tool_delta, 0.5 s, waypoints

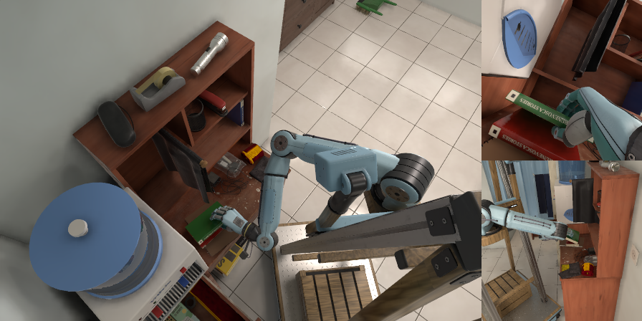R -126 1274 380, -69 68 24, -51 -70 51, 26, tips 14 26 124, 22 67 124, 4 67 126, -12 67 122, -27 66 109. Camera 1357, -2 89 46, 100 2 0

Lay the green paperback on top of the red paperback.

R503474495503500501527t501485500i499512501m500510500r500511499l499513500
